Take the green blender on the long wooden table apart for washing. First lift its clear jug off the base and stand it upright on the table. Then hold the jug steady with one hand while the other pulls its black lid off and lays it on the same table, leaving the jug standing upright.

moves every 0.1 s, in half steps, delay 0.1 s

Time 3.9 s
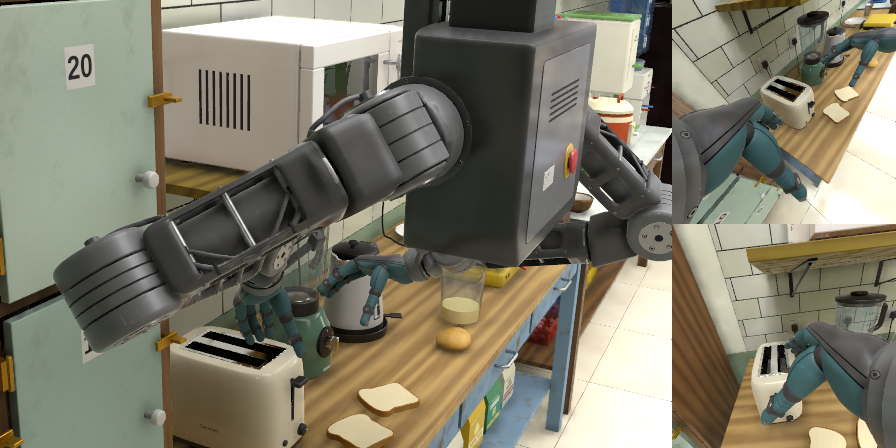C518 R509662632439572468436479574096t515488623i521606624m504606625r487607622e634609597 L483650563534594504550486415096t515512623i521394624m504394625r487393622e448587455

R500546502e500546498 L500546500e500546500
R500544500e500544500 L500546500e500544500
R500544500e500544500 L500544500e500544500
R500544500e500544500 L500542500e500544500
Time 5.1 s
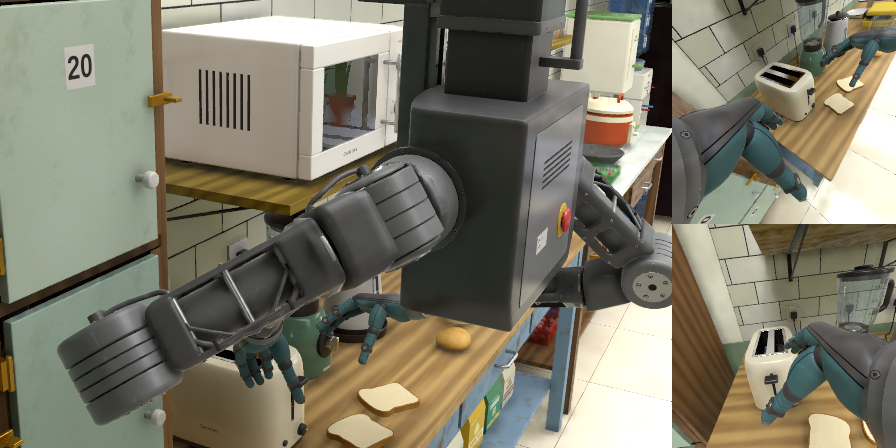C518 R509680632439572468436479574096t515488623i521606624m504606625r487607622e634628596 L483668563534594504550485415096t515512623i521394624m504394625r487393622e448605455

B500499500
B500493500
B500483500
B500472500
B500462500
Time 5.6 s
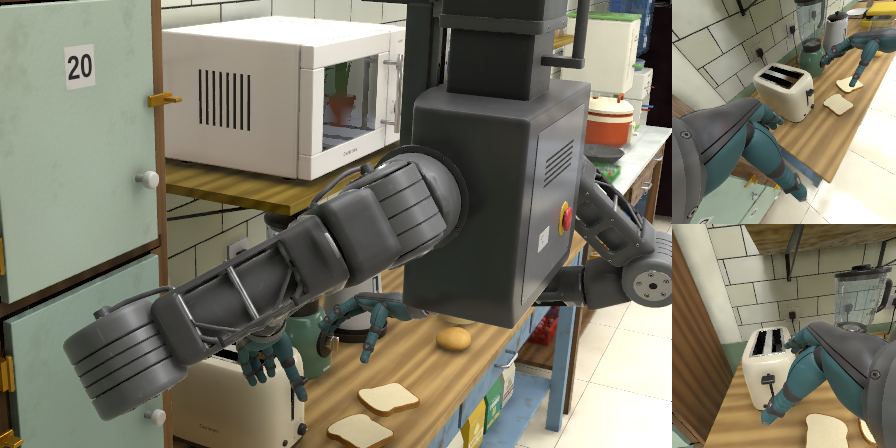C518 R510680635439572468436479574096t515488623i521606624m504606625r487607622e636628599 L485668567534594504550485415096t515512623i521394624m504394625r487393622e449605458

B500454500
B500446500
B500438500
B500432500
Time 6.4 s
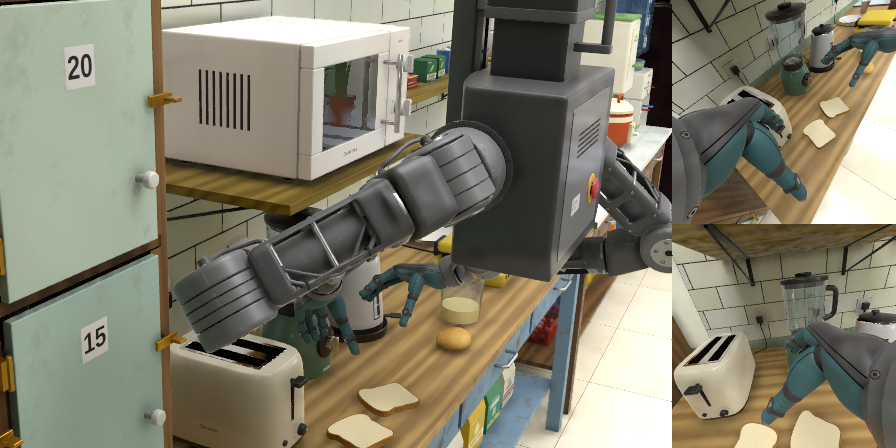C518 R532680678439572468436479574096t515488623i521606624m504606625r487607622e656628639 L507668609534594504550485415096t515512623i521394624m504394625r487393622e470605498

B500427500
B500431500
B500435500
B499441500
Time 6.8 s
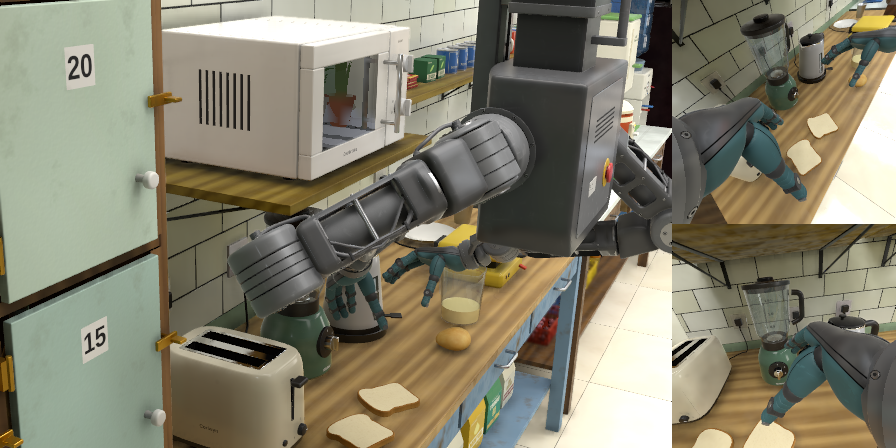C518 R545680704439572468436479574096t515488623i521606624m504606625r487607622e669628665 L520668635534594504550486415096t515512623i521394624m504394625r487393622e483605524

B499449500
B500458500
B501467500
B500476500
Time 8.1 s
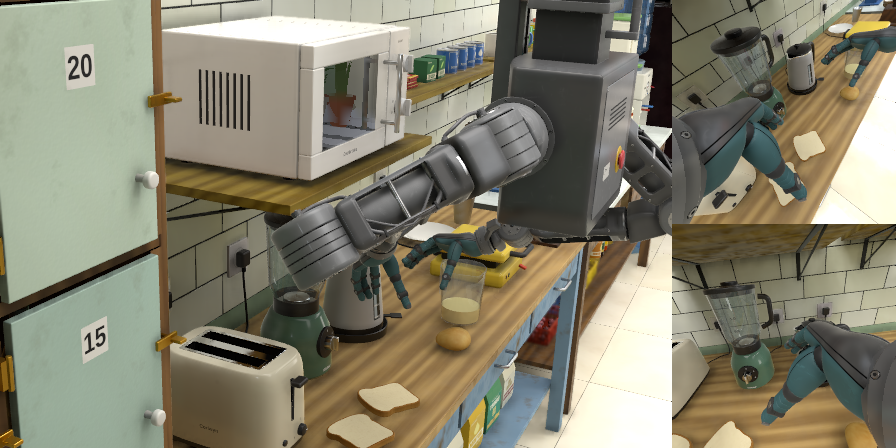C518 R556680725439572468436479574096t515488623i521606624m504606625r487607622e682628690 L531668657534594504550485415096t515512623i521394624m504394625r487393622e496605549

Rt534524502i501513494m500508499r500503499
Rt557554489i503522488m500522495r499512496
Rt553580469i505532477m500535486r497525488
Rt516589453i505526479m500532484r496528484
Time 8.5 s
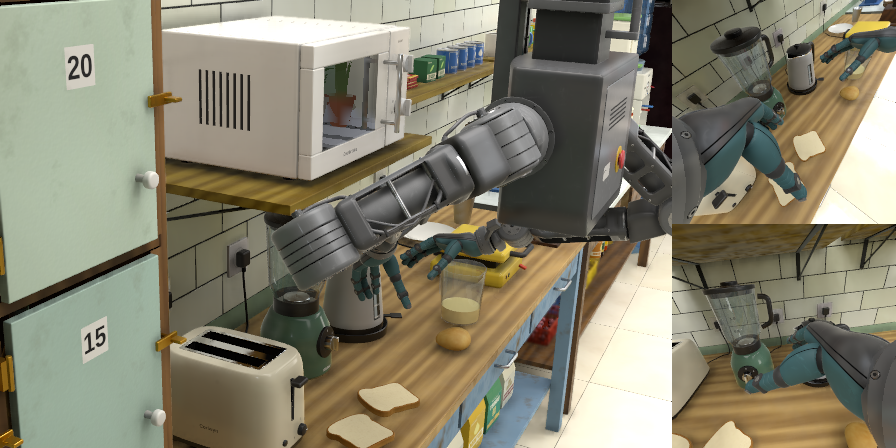C518 R556680725439572468436479574085t561521621i523621617m504621623r487614619e682628690 L531668657534594504550485415096t515512623i521394624m504394625r487393622e496605549

Rt486567460m501521486r497520486
Ri501504495m501510491r498511491
Rt489511493i500498502r499504496
Rt497503499i498482512m500492505r500498501
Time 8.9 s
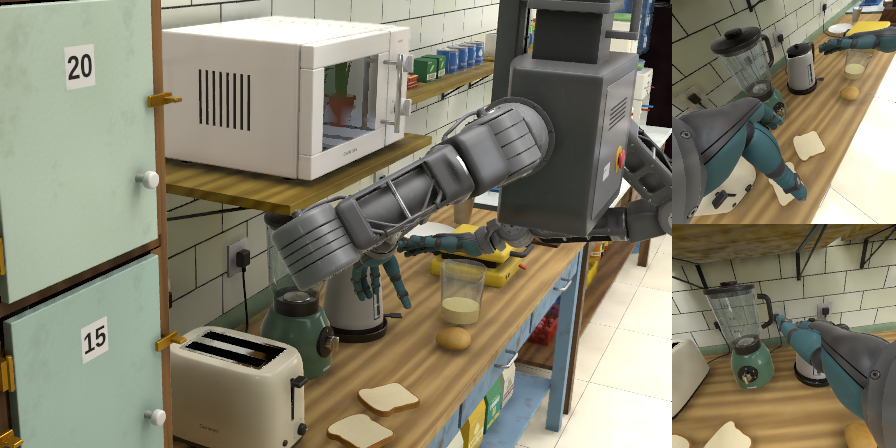C518 R556680725439572468436479574030t560601576i527641600m505649606r483640603e682628690 L531668657534594504550485415096t515512623i521394624m504394625r487393622e496605549

Rt502498502i497459514m500467514r501480511
Rt504495504i497449505m500446510r503456511
Rt503496504i498460495m500448499r503447501
Rt503496502m500469494r502460492
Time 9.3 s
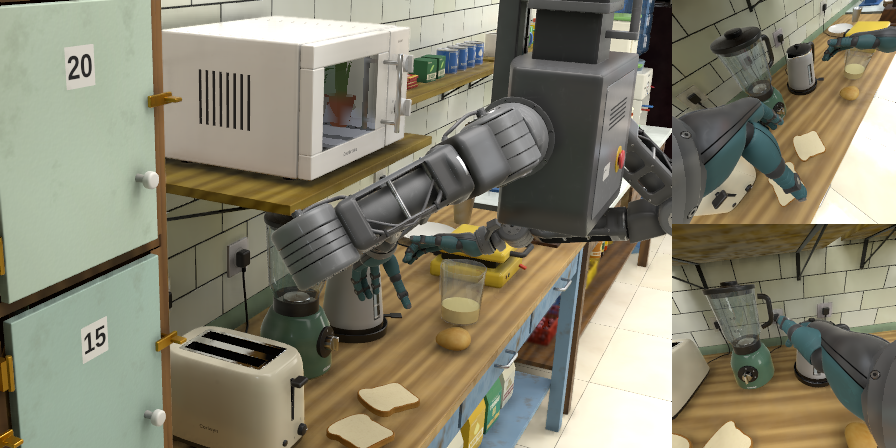C518 R556680725439572468436479574000t562598578i523594612m505606619r485608615e682628690 L531668657534594504550485415096t515512623i521394624m504394625r487393622e496605549

Rt502498501i500492495
Rm500496497
Rr500498499
R496498503500500502500
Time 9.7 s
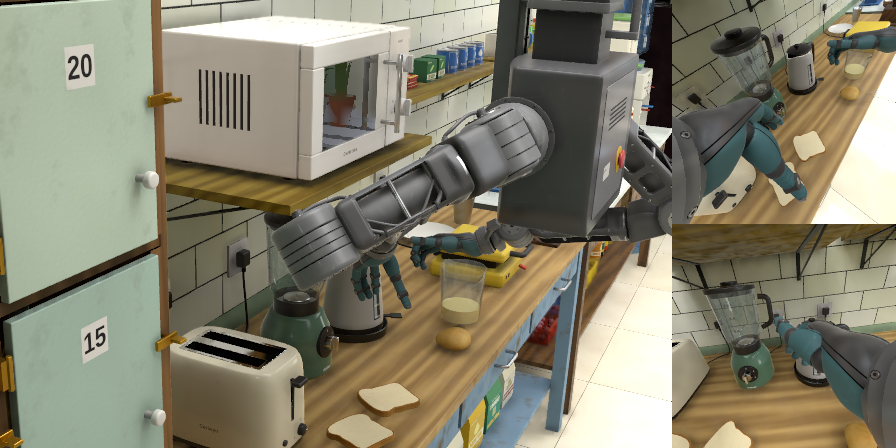C518 R556680725439572468436479574000t564596580i523581605m505585612r487579606e682628690 L531668657534594504550485415096t515512623i521394624m504394625r487393622e496605549

R491494506499502504500
R482486512498504509500
R469478518495508515500
R454470527492510522500
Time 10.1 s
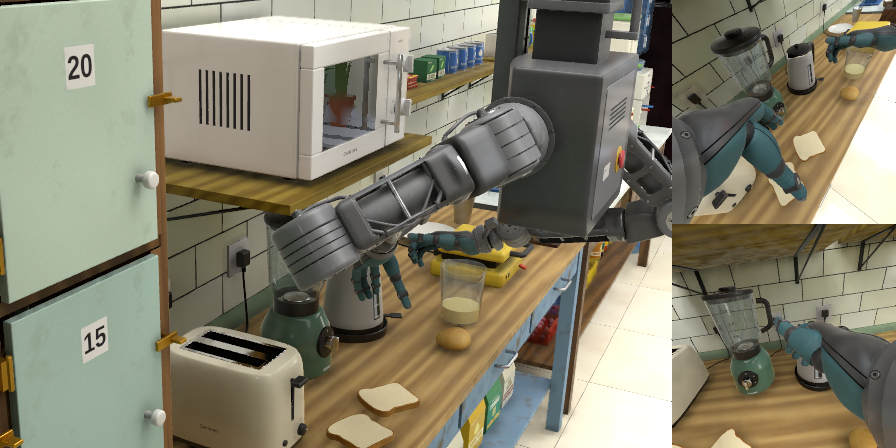C518 R554678727436569468438477575000t564596580i523581605m505584611r487578606e681629691 L531668657534594504550485415096t515512623i521394624m504394625r487393622e496605549

R441462534489512529500
R434460539488512533500
R433462542484514534500
R433466544482514532500
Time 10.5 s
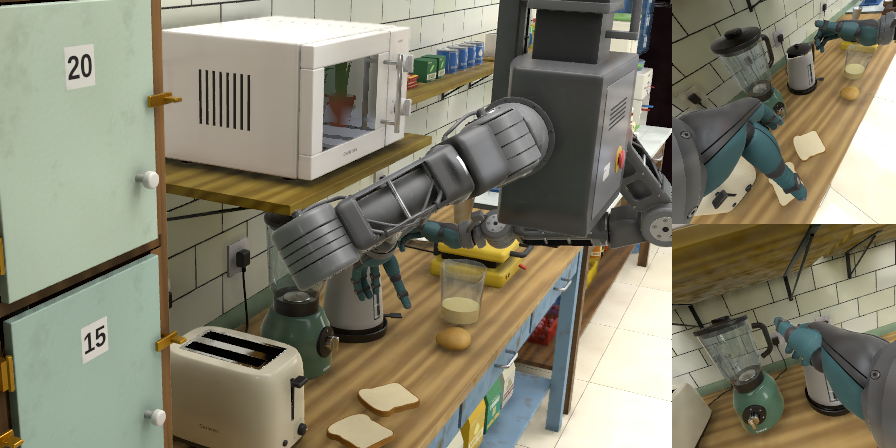C518 R542670734421553469449472582000t564596580i523581605m505584611r487578606e676635696 L531668657534594504550485415096t515512623i521394624m504394625r487393622e496606549

R435470541480512533500
R439474541478510531500
R441480542475510529500
R444486538473508528500
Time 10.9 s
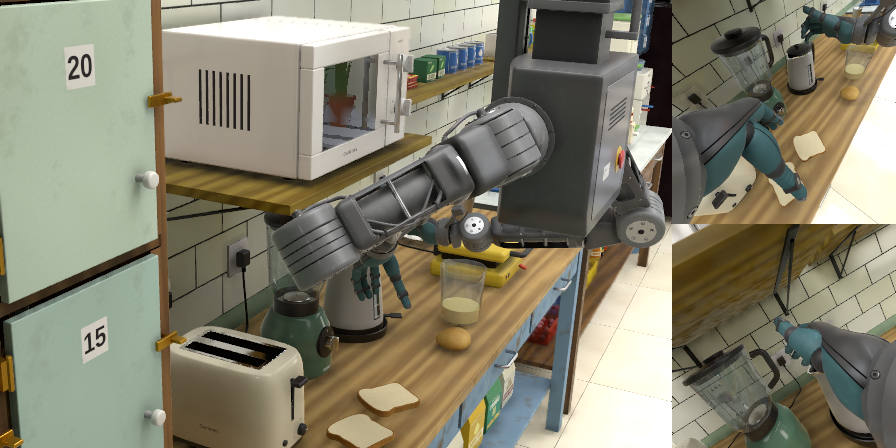C518 R528663742409529470462475589000t564596580i523581605m505584611r487578606e667640709 L531668657534594504550486415096t515512623i521394624m504394625r487393622e496606549

R446492537472506526500
R450496538470504524500
R454502536468502523500
R459506531467500521500
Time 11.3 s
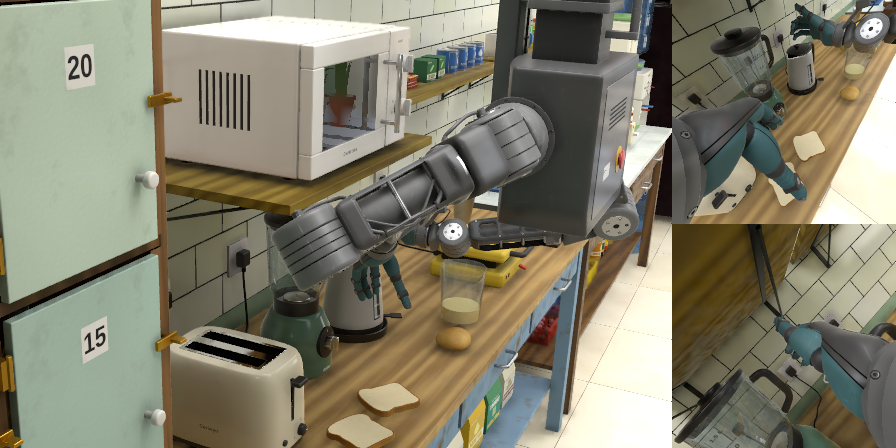C518 R517661750405506469469488594000t564596580i523581605m505584611r487578606e657641724 L531668657534594504550486415096t515512623i521394624m504394625r487393622e496606549

R463510530467500521500
R469514527469498516500
R476514521474498513500
R485512515480498510500
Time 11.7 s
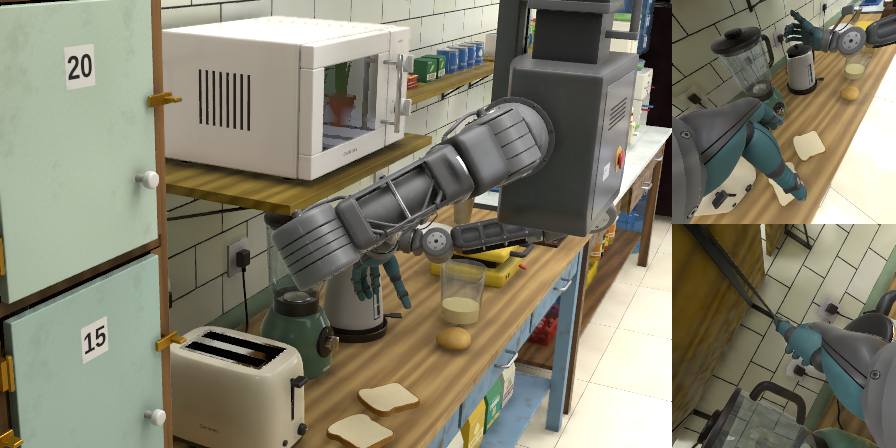C518 R510662755406487469468504595000t564596580i523581605m505584611r487578606e647641733 L531668657534594504550486415096t515512623i521394624m504394625r487393622e496606549

R490508510487498507500
R495504505493498504500
R496502503
R500502500
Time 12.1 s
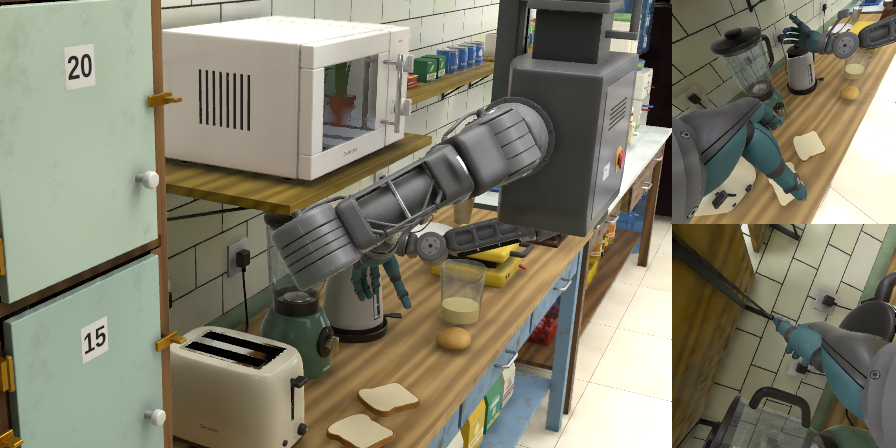C518 R509663757407480469467511594000t564596580i523581605m505584611r487578606e643640737 L531668657534594504550486415096t515512623i521394624m504394625r487393622e496606549

hold
hold
R493502495
R482504489500502500500
R466506482
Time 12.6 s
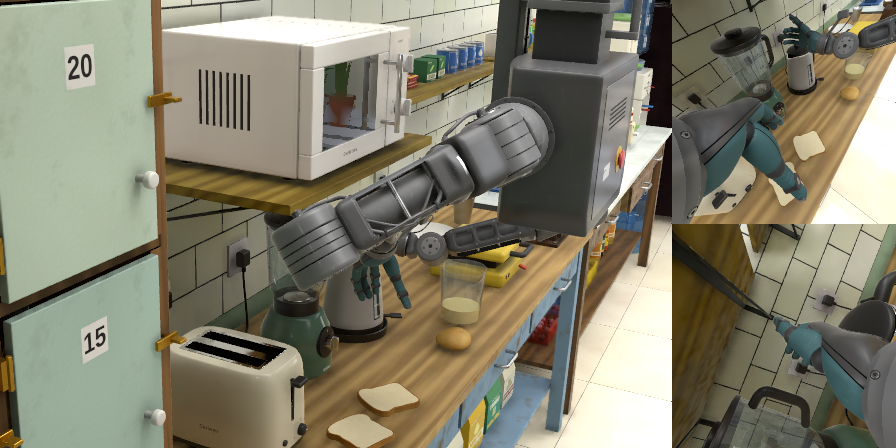C518 R508663757407480469467511594000t564596580i523581605m505584611r487578606e643641736 L531668657534594504550485415096t515512623i521394624m504394625r487393622e496605549

R452508475500502500500
R443508470500502500500
R442510467
R446508466500502498500
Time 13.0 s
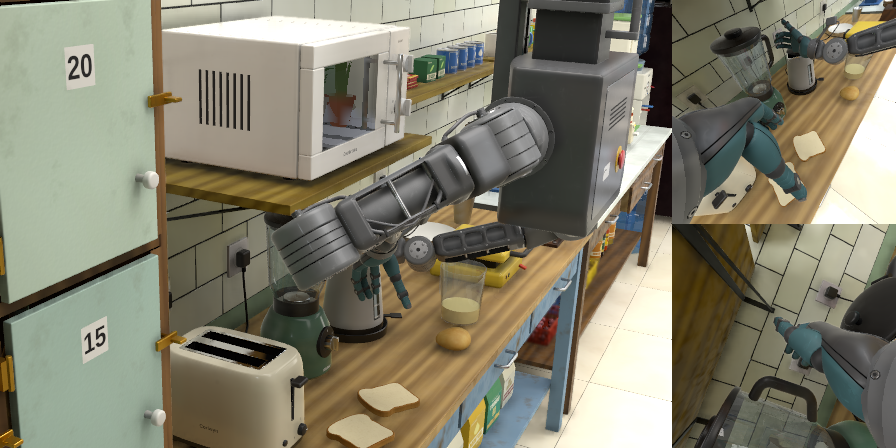C518 R500665753407479471468511594000t564596580i523581605m505584611r487578606e635646731 L531668657534594504550485415096t515512623i521394624m504394625r487393622e496606549

R453504467
R464500464500502500500
R477498464i499487493m500485493r501486492
R486496470
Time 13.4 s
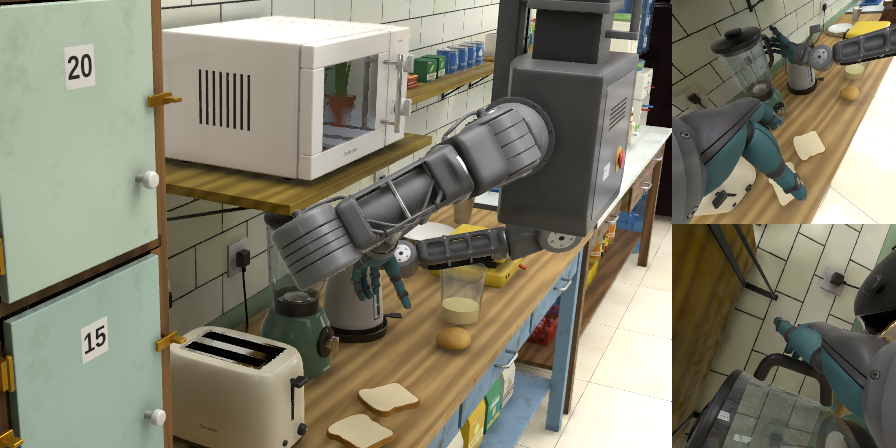C518 R490666746406480472469511594000t564596580i523581605m505584611r487578606e627650725 L531668657534594504550485415096t515512623i521394624m504394625r487393622e496606549

R489494478i499488492m500486492r501487492
R494496489i500490491m500489490r501490490
Ri500491491m500490490r500491490
Ri500492490m500491489r500501501
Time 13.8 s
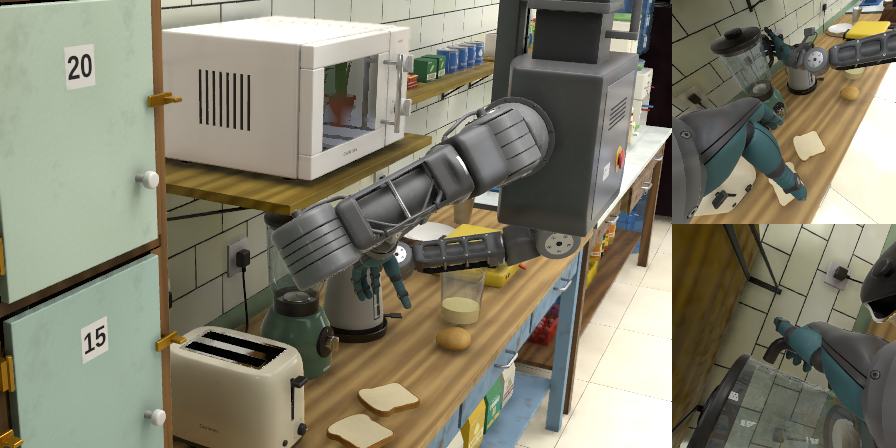C518 R488665741406480472470511595000t564596580i522565595m505567601r488562595e626652720 L531668657534594504550485415096t515512623i521394624m504394625r487393622e496606549

R500500498i500493490m500493489
Ri500500501m500494489
Rm500493488
Rm500493488
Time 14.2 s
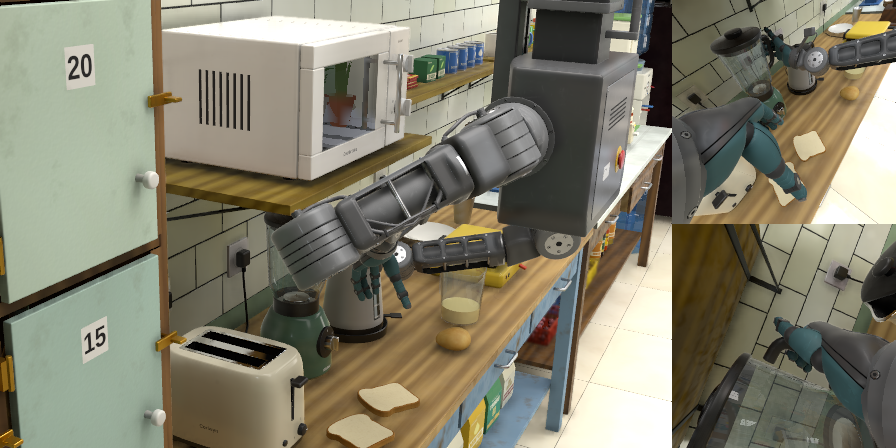C518 R488665741406480472469511595000t564596580i522556585m505556586r488562596e625652720 L531668657534594504550485415096t515512623i521394624m504394625r487393622e496605549

Ri500502502m500494488
Ri500499499m501500500r500498498
Rt498501500i500498498m500500499r500497497
Rt496502499i500498497m500500499r500496497
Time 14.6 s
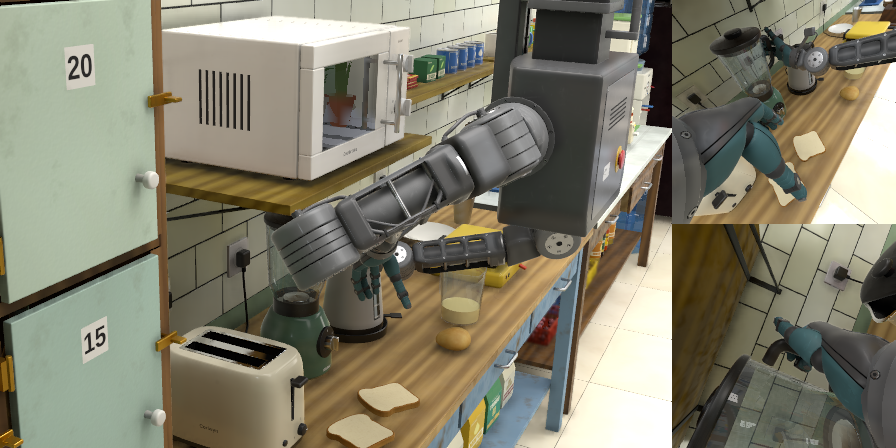C518 R488665741406480472469511595000t564596580i522559590m505549574r488562596e626652721 L531668657534594504550486415096t515512623i521394624m504394625r487393622e496605549

Ri500497496m500500498r500496496
Rt496502499i500497496m500500498r500496496
Rt495502499i500498496m500500497r500497496
Rt495502499i500498497r500498497
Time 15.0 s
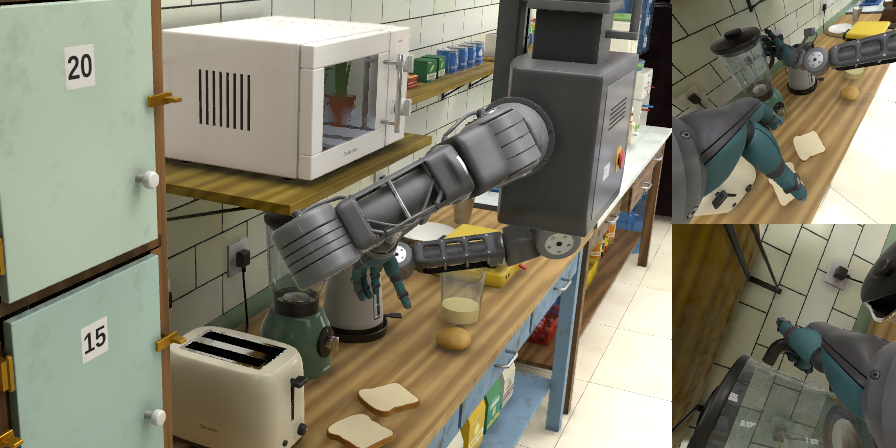C518 R488665741406480472469511595000t560598579i522556586m505550574r488557591e626652720 L531668657534594504550485415096t515512623i521394624m504394625r487393622e496605549

Ri500498497m500500497r500498497
Rt497501499i500498496m500500497r500497496
Ri500498496r500497496
Ri500498496m500500496r500498497
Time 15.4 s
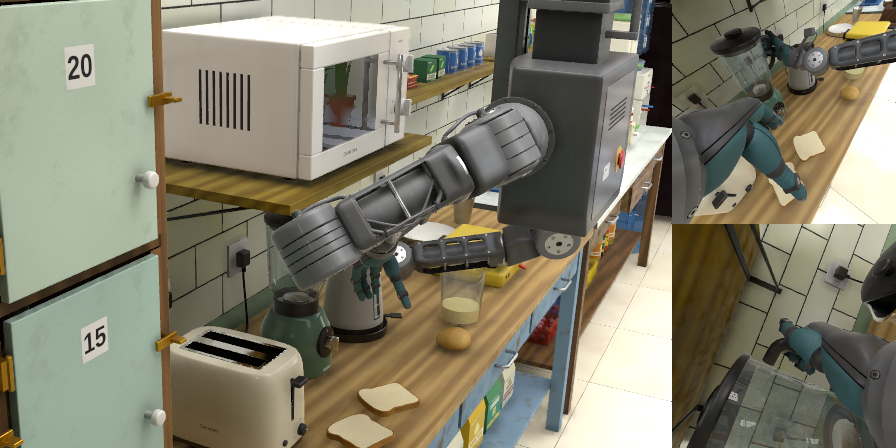C518 R488665741406480472469511595000t555600578i522554583m505549570r488554587e625652720 L531668657534594504550485415096t515512623i521394624m504394625r487393622e496605549

Ri500498496m500500497r500498496
Ri500498495m500500497r500498495
Ri500498495m500501497r500498495
Ri500498495m500501496r500498495
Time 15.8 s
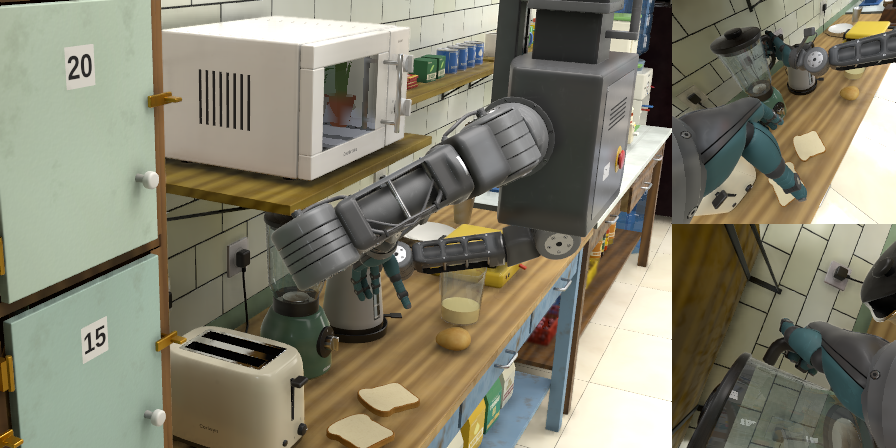C518 R488665741406480472470511595000t554600577i522551579m505548567r488552581e625652720 L531668657534594504550485415096t515512623i521394624m504394625r487393622e496605549

Ri500498495m500501495r500498495
Ri500499495m500501495r500498495
Ri500499495m500501495r500499495
Rt501500501i500499495m500501495r500499495
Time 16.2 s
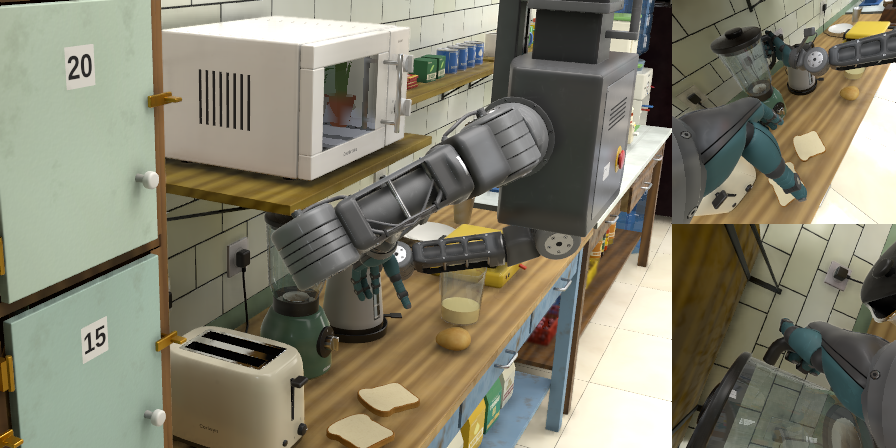C518 R488665741406480472470511595000t554600577i522548575m505547564r488550575e625652720 L531668657534594504550486415096t515512623i521394624m504394625r487393622e496606549

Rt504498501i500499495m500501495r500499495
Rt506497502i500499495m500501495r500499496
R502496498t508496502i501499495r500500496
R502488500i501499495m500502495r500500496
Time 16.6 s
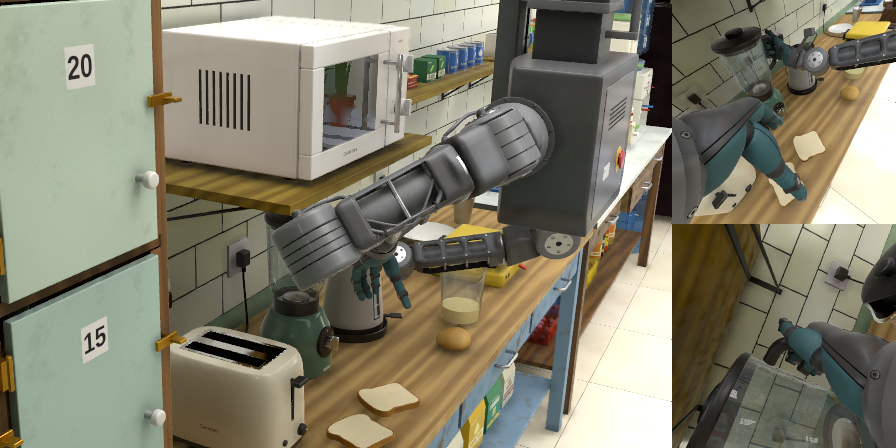C518 R488665741406480472470511595000t558598578i522546572m505546560r488549569e625652720 L531668657534594504550486415096t515512623i521394624m504394625r487393622e496605549

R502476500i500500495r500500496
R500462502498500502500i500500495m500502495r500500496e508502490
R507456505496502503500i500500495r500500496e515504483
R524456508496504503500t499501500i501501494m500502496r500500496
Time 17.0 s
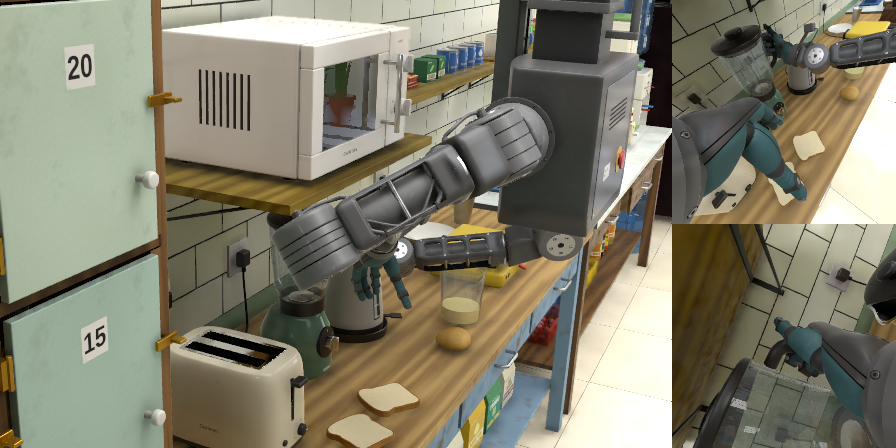C518 R488662741406480472470511595000t564595580i522543569m505544557r488549565e627653719 L531668657534594504550485415096t515512623i521394624m504394625r487393622e496606549

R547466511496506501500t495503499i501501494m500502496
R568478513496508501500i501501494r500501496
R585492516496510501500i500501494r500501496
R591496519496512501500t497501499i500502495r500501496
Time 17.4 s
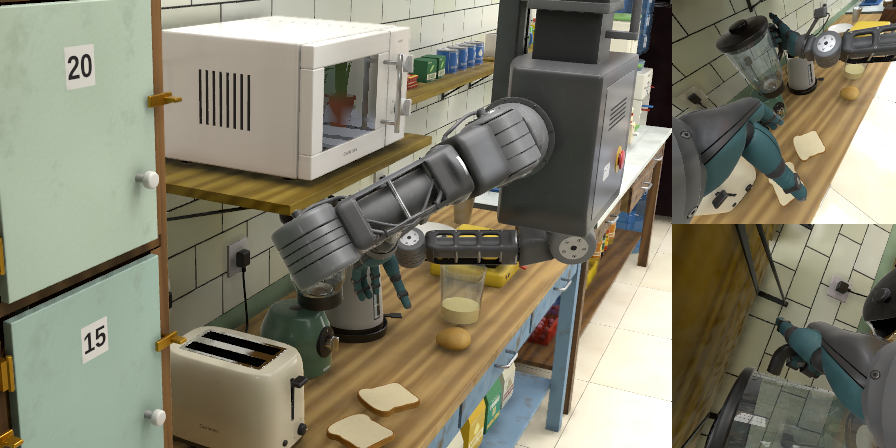C518 R497655742405479476473511596000t561598579i522539563m505544554r488548563e635653715 L531668657534594504550485415096t515512623i521394624m504394625r487393622e496605549

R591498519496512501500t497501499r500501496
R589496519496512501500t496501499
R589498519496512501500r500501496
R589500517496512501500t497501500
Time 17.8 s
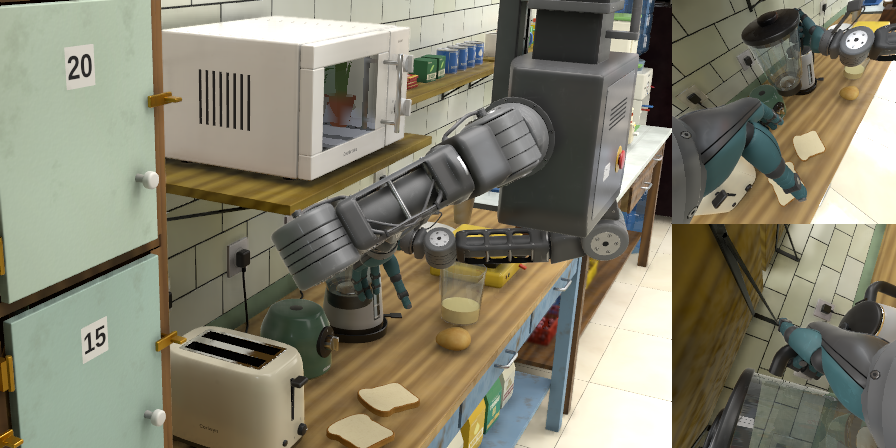C518 R515655746404479484481511598000t557599578i522538560m505544553r488547561e651648712 L531668657534594504550485415096t515512623i521394624m504394625r487393622e496605549

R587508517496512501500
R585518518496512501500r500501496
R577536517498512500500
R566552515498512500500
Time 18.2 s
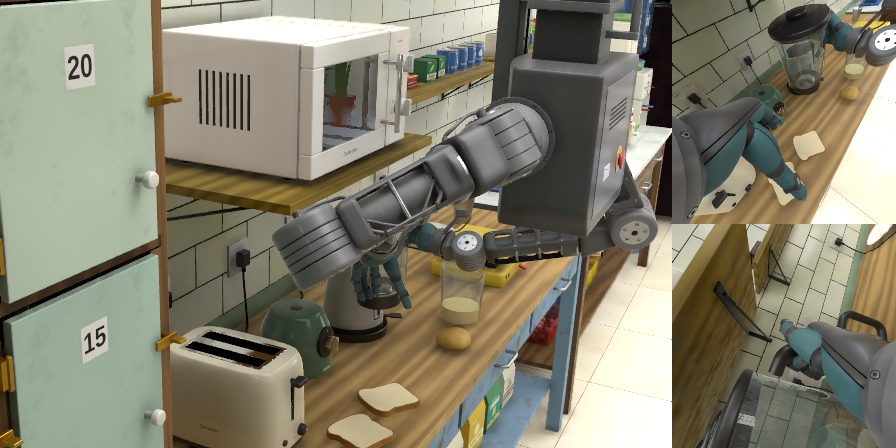C518 R533657750403479491489511599000t554600578i522538560m505543553r488546560e664641712 L531668657534594504550485415096t515512623i521394624m504394625r487393622e496605549

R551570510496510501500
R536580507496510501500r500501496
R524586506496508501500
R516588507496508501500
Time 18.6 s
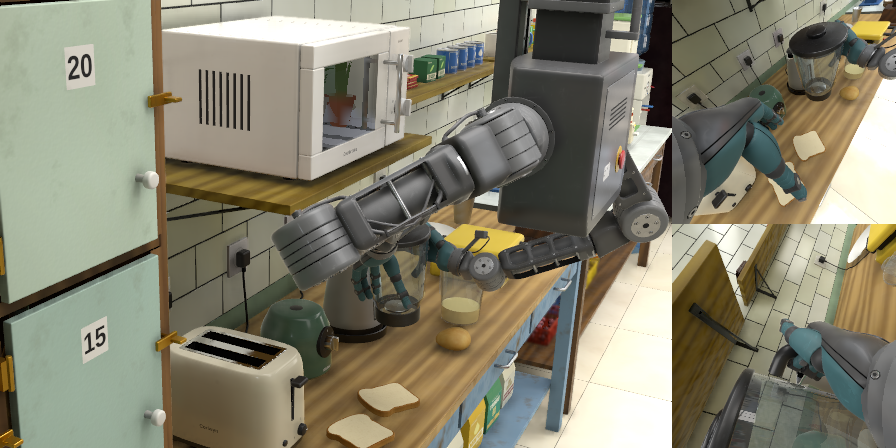C518 R544670753402478498496510599000t554600578i522538560m505543552r488546560e667639713 L531668657534594504550485415096t515512623i521394624m504394625r487393622e496606549

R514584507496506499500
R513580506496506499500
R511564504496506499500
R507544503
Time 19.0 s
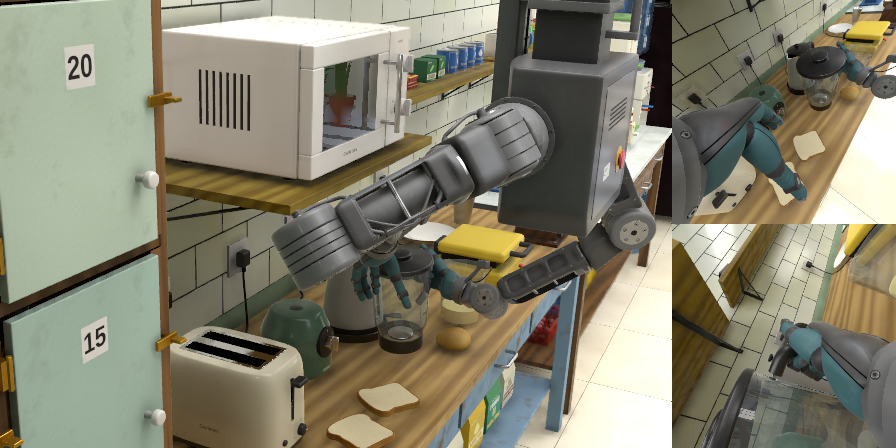C518 R547688754402478503501510599000t554600578i522538560m505543552r488545559e661643712 L531668657534594504550485415096t515512623i521394624m504394625r487393622e496606549

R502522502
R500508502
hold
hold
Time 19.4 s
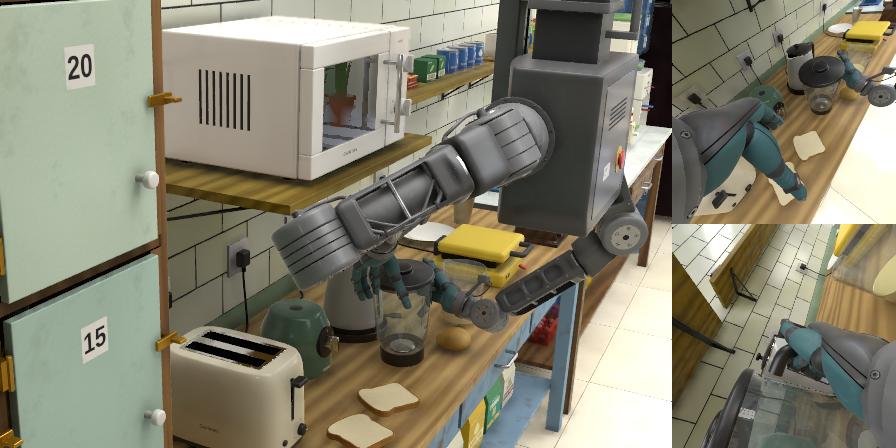C518 R549694754402478505502510599000t554600578i522538560m505543552r488545559e657645712 L531668657534594504550485415096t515512623i521394624m504394625r487393622e496606549

hold
hold
R499504496 L502502510502500502500t500495501i500505501m500506500r500506500
R500510492 L507504523505500505500t500489501i500512501m500512500r500512500
R500518492494500501500 L513508544508502511500t500488501i500514501m500512500r500512500
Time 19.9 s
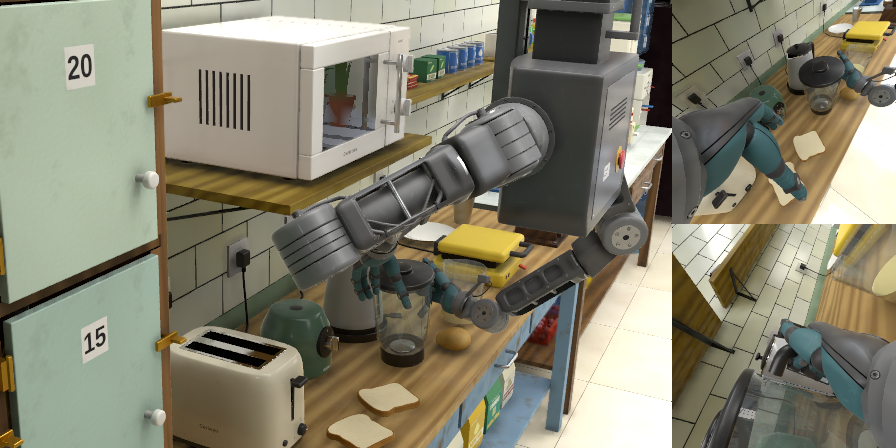C518 R549695754402479505502510599000t554600578i522538560m505543552r488545559e657645712 L531668657534594504550486415096t515511623i521396625m504395625r487394622e496606549

R503520495 L519510564511504516500t500487500i500512500m500512500r500512500
R502518502 L523512587514504520500t500497500i500499500m500501500r500506500
R505516503496500499500i501503498 L528512600514504520500t500484500i500507500m500505500r500507500e501556600
R503516504r500501496 L530512608512504520500t500495500i500504500m500505500e506550613
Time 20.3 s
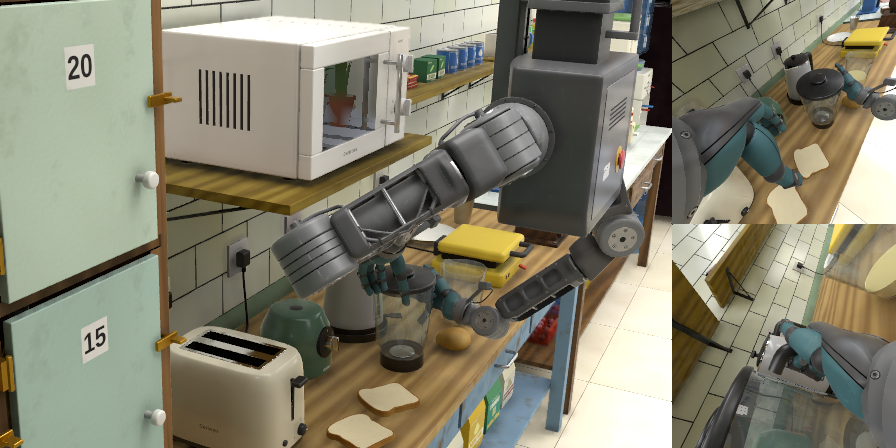C518 R549698753403478505502511599000t554600578i522539559m505543552r488545559e655647711 L534670669525596510549497413072t515497624i521410626m504409625r488409622e495614560

R505518503 L530510610508504521500i500503500m500505500r500504500e512542620
R502516502i500503499 L528508613503504518500t500496500i500502500e517534625
R502514500r500501496 L526504613501502516500t500502500i500501500m500502500e521524626
Rt503499500i500503499 L524500613496502513500e527512627
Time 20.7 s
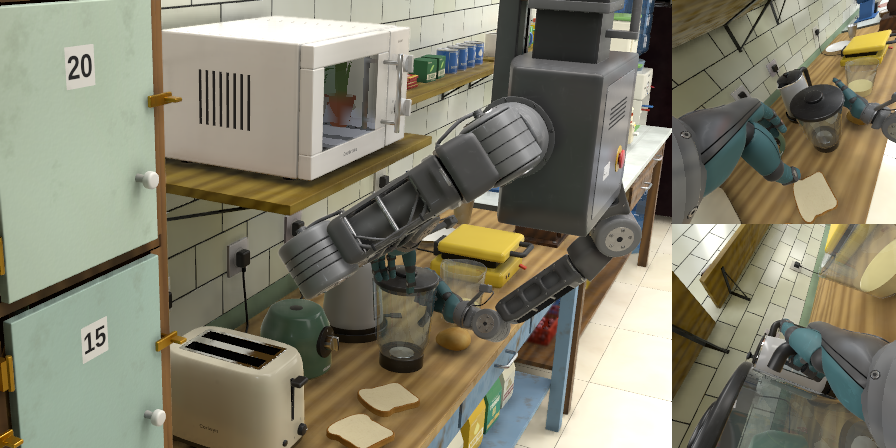C518 R550700754403478505502512599000t554600578i523540558m505543552r488544558e654647712 L539673691512598515546508412062t515490624i521413626m504413625r488414622e497623584

Rt506498501 L526498613492502512500e533500628
Rt508497501r499502496 L524496613490500510500e540492629
Rt508496502i500503499 L522494610487500509500e549488623
L519492598485500507500e561500602
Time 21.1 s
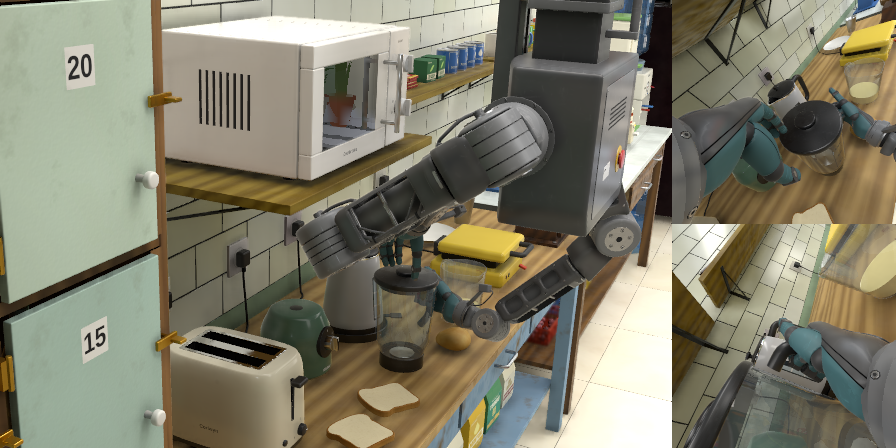C518 R550701755402478505502512599000t559598579i523540557m505543552r488544557e654647712 L543673714504599511545508411063t515492625i521414626m504414625r488414622e503623610

Rr500502496 L516492580487500505500e561502582
L511496555491500504500
L505496534495500503500
L501498514
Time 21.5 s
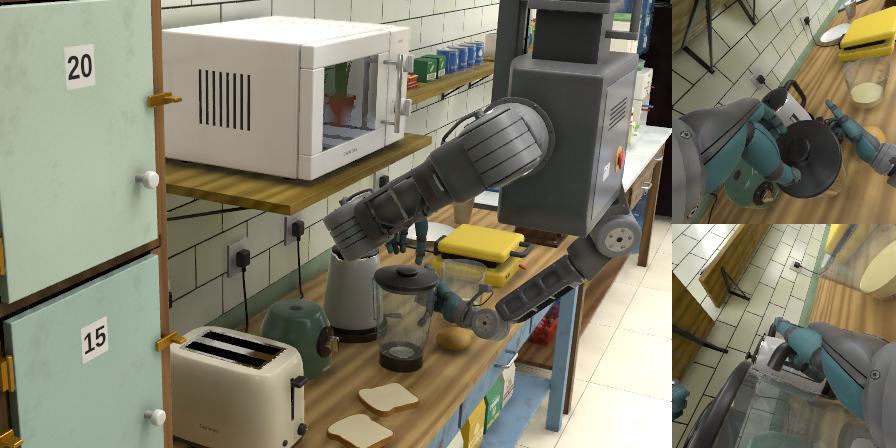C518 R550701755402479505502512599000t564596580i523540557m505543552r488543556e654647712 L547672731501600501545501411063t515492625i521414626m504415625r488414622e514623627

Rr500502496
hold
hold
hold
hold
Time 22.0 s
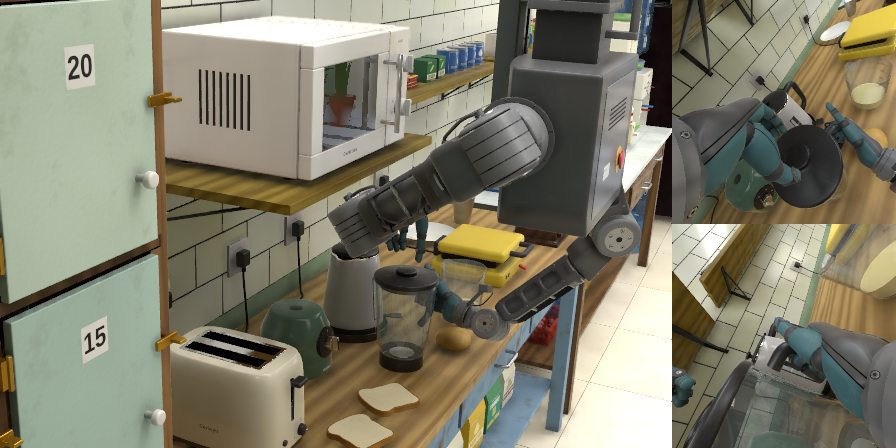C518 R550701755402478505502512599000t564596580i523540557m505543552r488543555e654647712 L547671733500600500545500411063t515492625i521414626m504415625r488414622e516622629

L499502496
hold
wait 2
L500510500
L498522502
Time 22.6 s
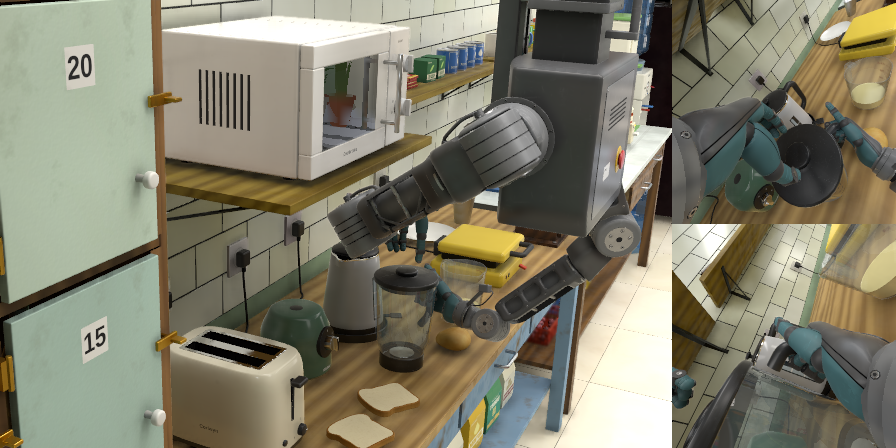C518 R550701755402478505502512599000t564596580i523540557m505543552r488543555e654647712 L547672733500600500545500411063t515492625i521414626m504415625r488414622e516622629

L499538506
L500546508
L499546504
L498538500
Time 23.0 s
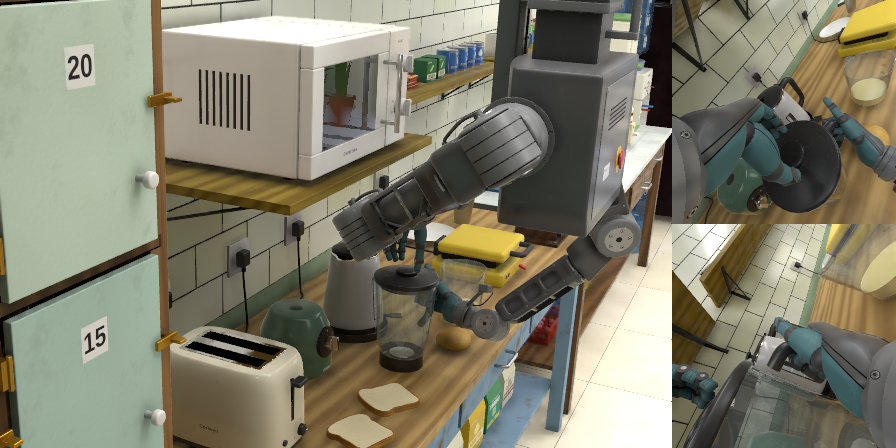C518 R550701755402478505502512599000t564596580i523540557m505543552r488543555e654647712 L547679735500600500545500411063t515492625i521414626m504415625r488414622e518624630

L498528498
L500520498
hold
L501512496t501493500i500502500m500501500r500505500
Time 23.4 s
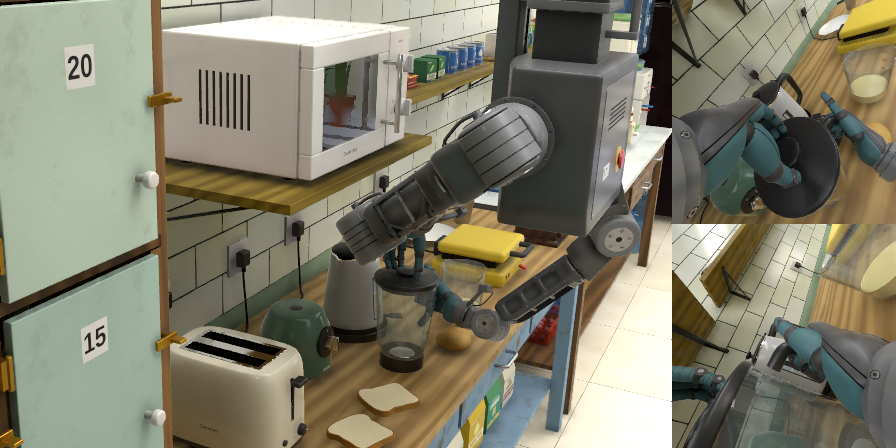C518 R550701755402478505502512599000t564596580i523540557m505543552r488543555e654647712 L546683735500600500545500410065t514494624i521414626m504415625r488414622e520626629

Lt501483500i500508500m500504500
Lt502472497i500513499m500507499
Lt503468495i500515498m500509499r500503500
Lt503469494i500514498m500510499r500506500
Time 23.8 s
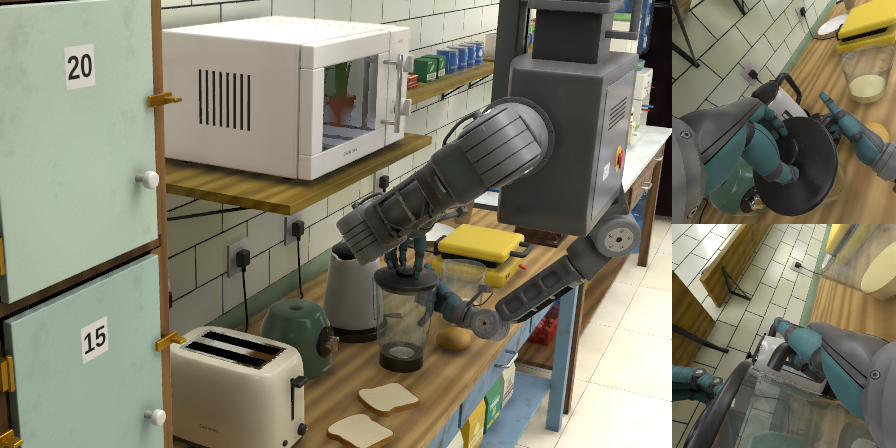C518 R550701755402479505503512599000t564596580i523540557m505543552r488543555e654647712 L547683735501600500544499410048t514485624i521424625m504420625r488419622e520626630

Rr500502496 Lt503472494i499515497m500510499r500508500
Lt503473494i499515497m500511499r500507500
Lt503471493i499515497r500505500
L495514497500498502500
